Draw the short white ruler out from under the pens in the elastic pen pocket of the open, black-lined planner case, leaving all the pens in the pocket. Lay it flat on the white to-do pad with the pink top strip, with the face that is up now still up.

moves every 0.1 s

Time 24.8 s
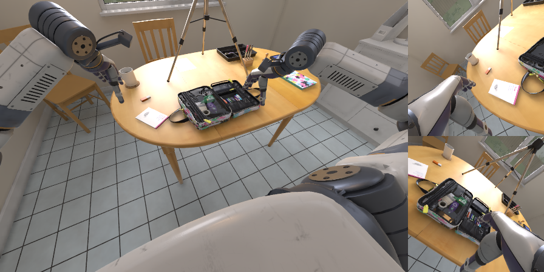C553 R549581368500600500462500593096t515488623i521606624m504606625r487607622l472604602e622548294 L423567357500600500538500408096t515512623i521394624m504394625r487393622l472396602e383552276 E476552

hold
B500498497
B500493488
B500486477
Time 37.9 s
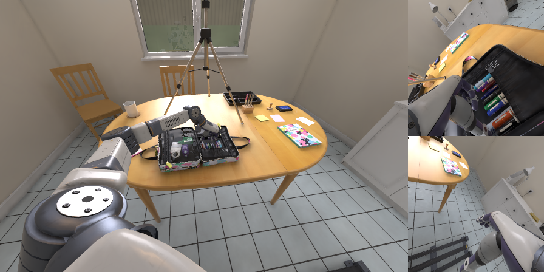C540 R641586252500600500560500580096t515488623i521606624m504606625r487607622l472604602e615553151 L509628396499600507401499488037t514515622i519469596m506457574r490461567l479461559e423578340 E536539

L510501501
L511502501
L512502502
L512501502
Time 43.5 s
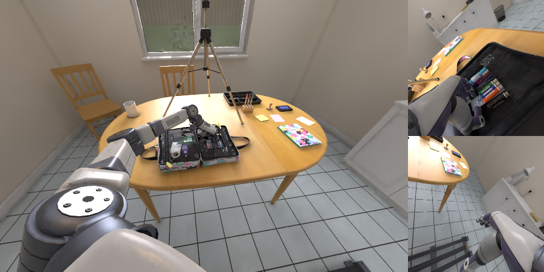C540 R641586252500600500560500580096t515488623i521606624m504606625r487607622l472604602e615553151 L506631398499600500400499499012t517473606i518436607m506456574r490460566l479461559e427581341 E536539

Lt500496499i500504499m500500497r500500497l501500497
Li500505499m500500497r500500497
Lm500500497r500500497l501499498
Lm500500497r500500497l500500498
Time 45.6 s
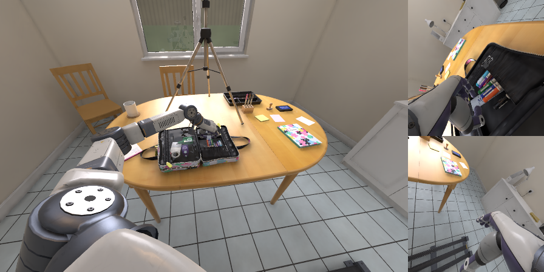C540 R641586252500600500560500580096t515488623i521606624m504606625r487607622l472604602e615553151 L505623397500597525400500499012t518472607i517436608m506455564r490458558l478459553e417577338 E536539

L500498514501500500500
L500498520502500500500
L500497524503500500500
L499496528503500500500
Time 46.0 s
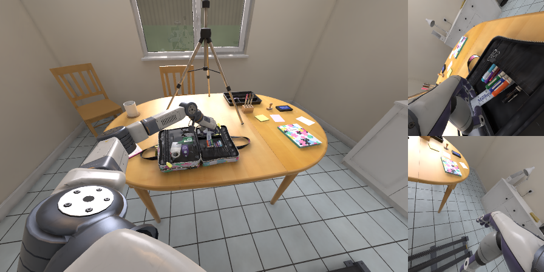C540 R641586252500600500560500580096t515488623i521606624m504606625r487607622l472604602e615553151 L505622405500596527400500500012t517472607i517436608m506455564r490458558l478459553e421578340 E536539

L499497530
L499499531502500500500
L500501530501500500500
L499502530498500501500
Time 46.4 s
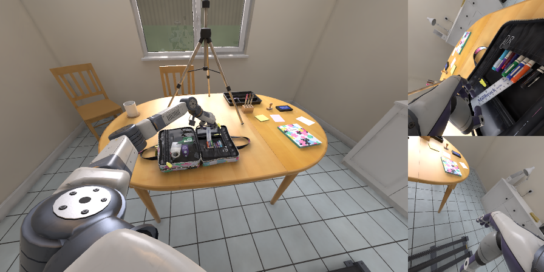C540 R641586252500600500560500580096t515488623i521606624m504606625r487607622l472604602e615553151 L505621417500596529400501500012t518472607i517436608m506455564r490458558l478459553e431578343 E536539

L499502530496500501500
L500502527495500500500
L500503522495500500500
L499503515495500500500
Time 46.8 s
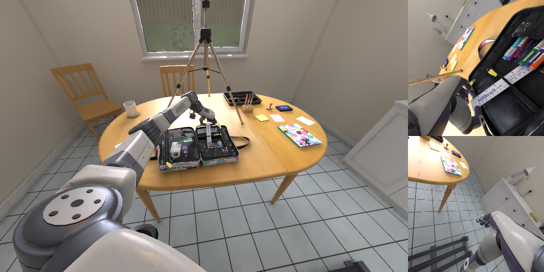C540 R641586252500600500560500580096t515488623i521606624m504606625r487607622l472604602e615553151 L505622428500597522400500500012t518472607i517436608m506455564r490458558l478459553e448574347 E536539

L499502508
L499501504
hold
hold
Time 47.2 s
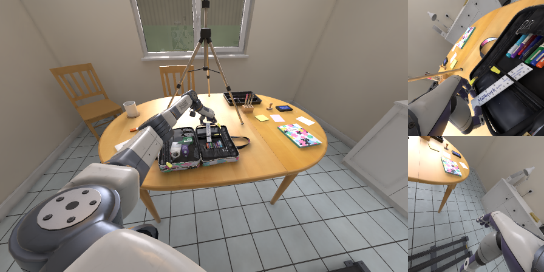C540 R641586252500600500560500580096t515488623i521606624m504606625r487607622l472604602e615553151 L505623430500598520400500500012t518472607i517436608m506455564r490458558l478459553e455571348 E536539

hold
L500501500499500500500
hold
Lt500498499i501503499
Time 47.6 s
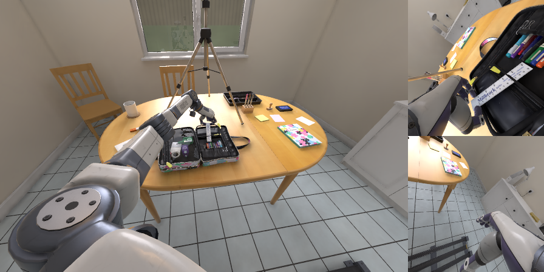C540 R641586252500600500560500580096t515488623i521606624m504606625r487607622l472604602e615553151 L505623430500598519400500500012t517472607i517436608m506455564r490458558l478459553e456570348 E536539

Lt501500500i500501500
Lt500502500i500498500
Lt499505501i499495500
Lt499507501i499491500m500501503r500500502l500500502
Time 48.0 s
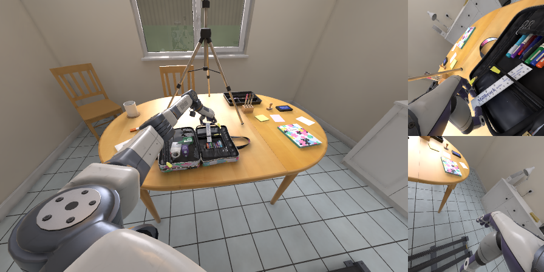C540 R641586252500600500560500580096t515488623i521606624m504606625r487607622l472604602e615553151 L505623430500598519400500500014t518474607i517434608m506455564r490458558l478459553e456570348 E536539

Li499491500m500501505r500501504
Lt499502499i499494499m500501507l501502503
Li500496499m500500506r500500504l501502503
L500499500t500499499m500500505r500499503l500501504
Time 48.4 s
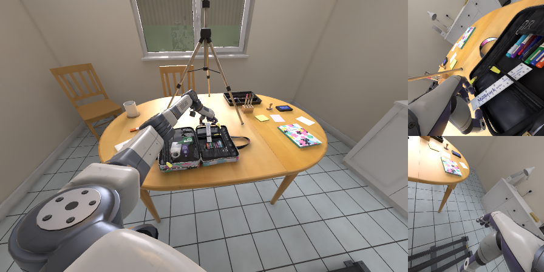C540 R641586252500600500560500580096t515488623i521606624m504606625r487607622l472604602e615553151 L505623430500598519400500500023t516479607i516425607m506457571r490459562l479461556e456570348 E536539

L500498499500499501500i500502500r500500502
L500498495499499501500r500500502l500500502
L500500489i500503501
L500502483l501500501
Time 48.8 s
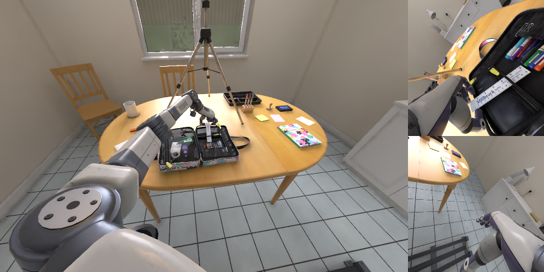C540 R641586252500600500560500580096t515488623i521606624m504606625r487607622l472604602e614553151 L505622428499598518400499499021t517478607i517427607m506457574r490459565l478461559e451572348 E536539

L500504477r500501501
L500505474e464511492
L500505475499500499500
L501504479
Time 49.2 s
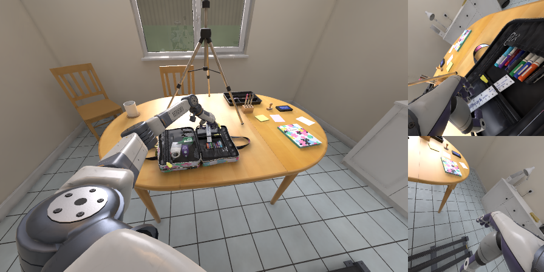C540 R641586252500600500560500580096t515488623i521606624m504606625r487607622l472604602e615552151 L505624420499598519400499499021t517478607i517428608m506457574r490460566l479461560e437577345 E536539

L501504485
L500503492
L500501497
hold
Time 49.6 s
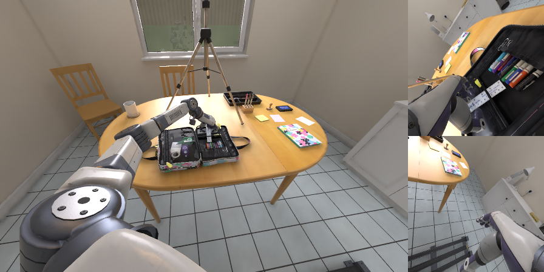C540 R641586252500600500560500580096t515488623i521606624m504606625r487607622l472604602e615552151 L505625414500598518400500499021t517478607i517428608m506457574r490460566l479461560e433579343 E536539

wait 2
L500501501
L501502501
L501503501
L501503500
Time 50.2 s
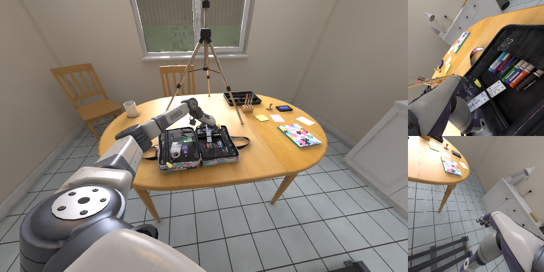C540 R641586252500600500560500580096t515488623i521606624m504606625r487607622l472604602e615553151 L506626414500598517400500499021t517478607i517428608m506457574r490460566l479461560e434579343 E536539

L500503500
hold
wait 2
Lt501496500i501505500
hold
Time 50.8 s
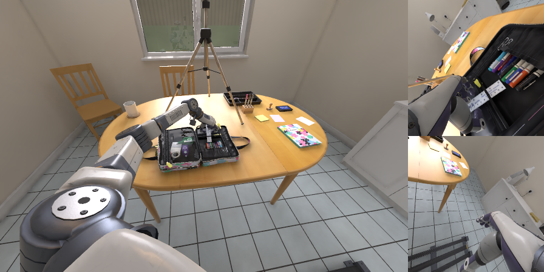C540 R641586252500600500560500580096t515488623i521606624m504606625r487607622l472604602e615553151 L506626414500598518400500499018t517477606i517430608m506457574r490460566l479461560e434579344 E536539

Li501505500
Lt500497500i500505500
Li500505500
Lt499503500i500505500
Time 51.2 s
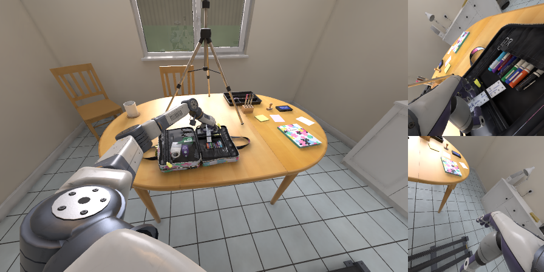C540 R641586252500600500560500580096t515488623i521606624m504606625r487607622l472604602e615553151 L506626414500598518400500499012t517473606i518436608m506457574r490460566l479461560e434579343 E536539

Li501505500
Lt500499500i500501499
Lt501495499i501502498m500500497r500500497l500500498
Li500501499
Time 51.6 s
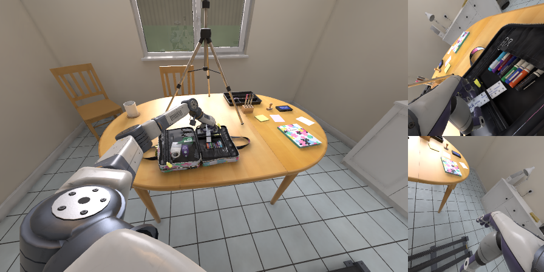C540 R641586252500600500560500580096t515488623i521606624m504606625r487607622l472604602e615553151 L506626414500598518400500499011t517473606i518437607m506457572r490460564l479461559e434579343 E536539

L500502501i501504499m500500497l501500497
Lm500500497r500500497l501500497
Lm500500497
Lm500500497r500500497l500500498
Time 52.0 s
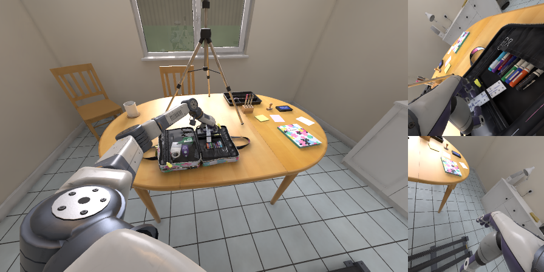C540 R641586252500600500560500580096t515488623i521606624m504606625r487607622l472604602e615553151 L506626415500598518400500499011t518472606i518436608m506456568r491460561l479461555e434579344 E536539

hold
Lm500500497r499499498l500499498
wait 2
L501501502t499498499m500499499r500499499l500499499
L501500504
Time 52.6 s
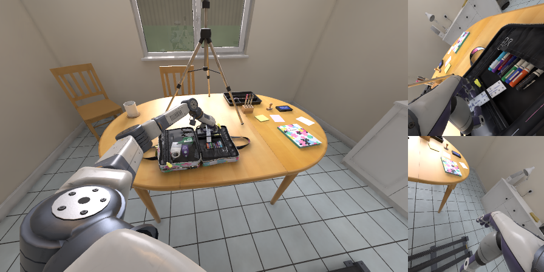C540 R641586252500600500560500580096t515488623i521606624m504606625r487607622l472604602e615553151 L506626415500598518400500499011t517472606i518436608m506456565r490459559l479460553e434579344 E536539

L500499506
L500498506r500499499
L500496506
L499491505
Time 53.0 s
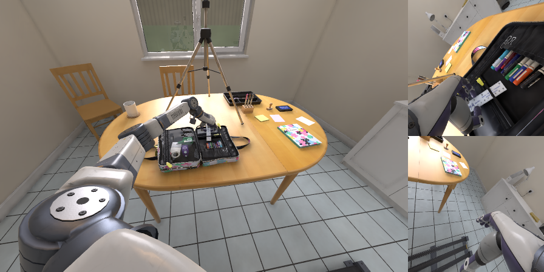C540 R641586252500600500560500580096t515488623i521606624m504606625r487607622l472604602e615553151 L506625417500598517400500499011t517472607i518436608m506456565r490458558l479459553e437578344 E536539

L495481502
L490473499500499500500
L481468495499497500500
L471469492499495500500
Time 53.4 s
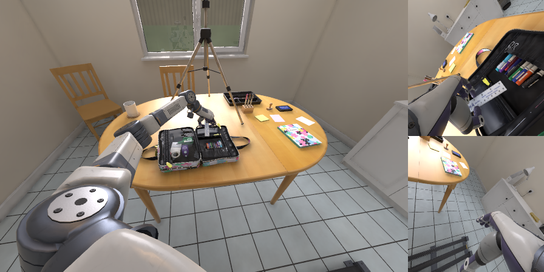C540 R641586252500600500560500580096t515488623i521606624m504606625r487607622l472604602e614553151 L502616417500598517400500498011t517472607i518436608m506456565r490458558l479459553e432575344 E536539

L458479489498493499500
L450490486497491499500
L445498485497490499500
L444500485497490499500
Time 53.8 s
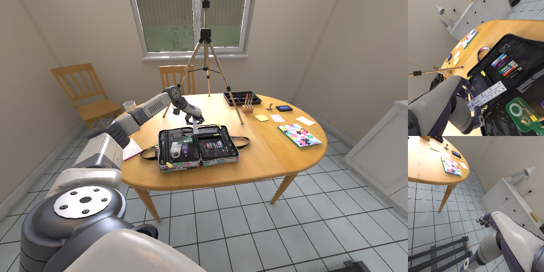C540 R641586252500600500560500580096t515488623i521606624m504606625r487607622l472604602e615552151 L483610412499599514401501486011t517472607i518436608m506456565r490458558l479459553e414572338 E536539

L444500484497490499500
L444500484497489499500
L444500485497489499500
L444500485497490499500
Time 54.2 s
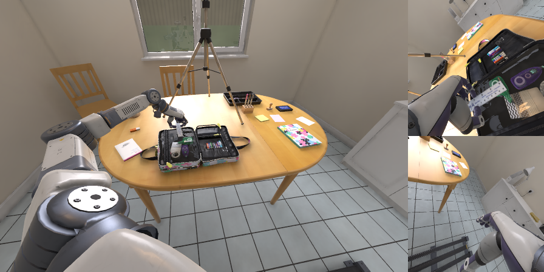C540 R641586252500600500560500580096t515488623i521606624m504606625r487607622l472604602e615552151 L460610406498599510404501471011t517472607i518436608m506456565r490458558l479459553e395563327 E536539

L443500485497490499500
L444500485497490499500
L443500484497490499500e481461474
L444501484497490499500e485467474
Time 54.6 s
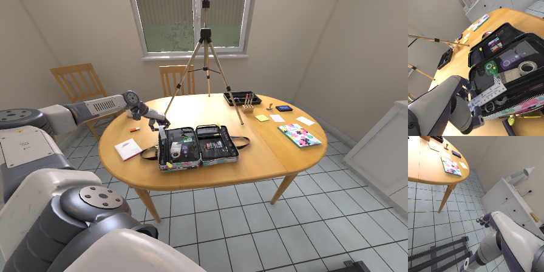C540 R641586252500600500560500580096t515488623i521606624m504606625r487607622l472604602e615552151 L436610400498600506409501458011t517472607i518436608m506456565r490458558l479459553e385546315 E536539

L444502485497490499500
L445505485497490499500
L447512486498491499500
L450521486498492500500
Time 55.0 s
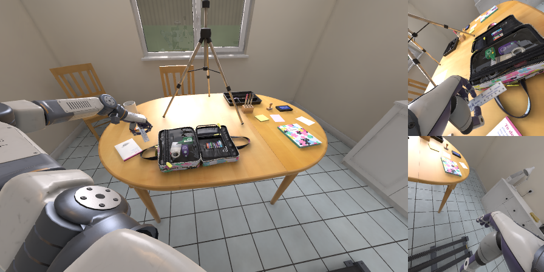C540 R641585252500600500560500580096t515488623i521606624m504606625r487607622l472604602e615553151 L414612394499600503416501445011t517472607i518436608m506456565r490458558l479459553e380537306 E536539

L453527487498493500500
L455530488498494500500e494512493
L463525490499496500500e494516494
L474519493499497500500e496514497
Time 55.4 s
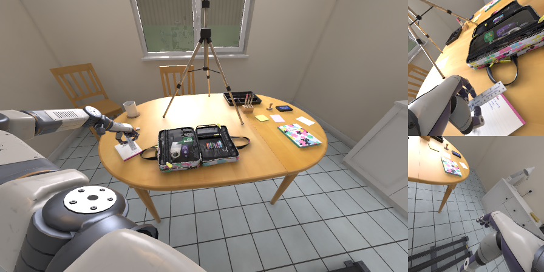C540 R641586252500600500560500580096t515488623i521606624m504606625r487607622l472604602e615553151 L396623389500600501421500438011t517472607i518436608m506456565r490458558l479459553e378540303 E536539

L486511495e498507498
L495504498
hold
hold
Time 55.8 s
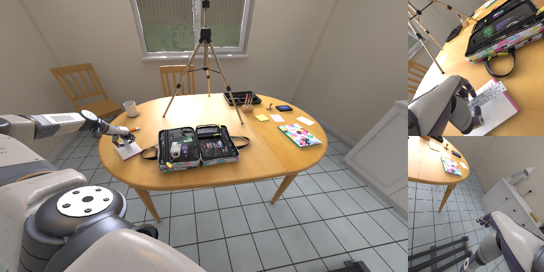C540 R641585252500600500560500580096t515488623i521606624m504606625r487607622l472604602e615553151 L392626388500600500422500437011t517472607i518436608m506456565r490458558l479459553e377542303 E536539

hold
L497508501500496500500
L494515502500493499500e499509500
L495516502500494499500e499511501
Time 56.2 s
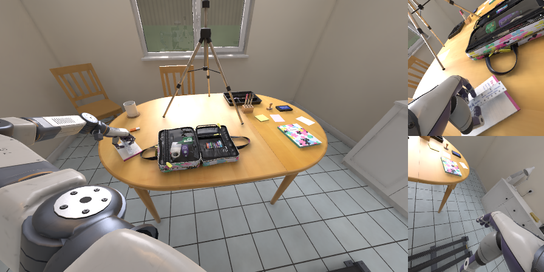C540 R641586252500600500560500580096t515488623i521606624m504606625r487607622l472604602e614553151 L390629388500600500426500433011t517472607i518436608m506456565r490458558l479459553e377543303 E536539

L498512502e500508501
L500509500e500506502
L501506500e500504500
L500504500
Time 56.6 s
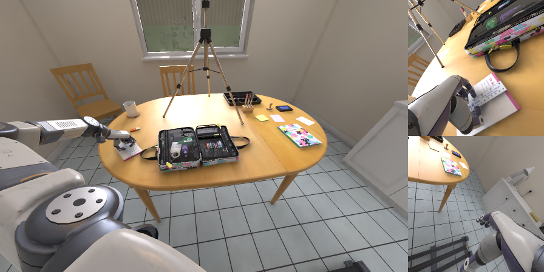C540 R641586252500600500560500580096t515488623i521606624m504606625r487607622l472604602e614553151 L390633389501600500427500432011t517472607i518436608m506456565r490458558l479459553e377547303 E536539

L499503500
L500502500
hold
hold
hold
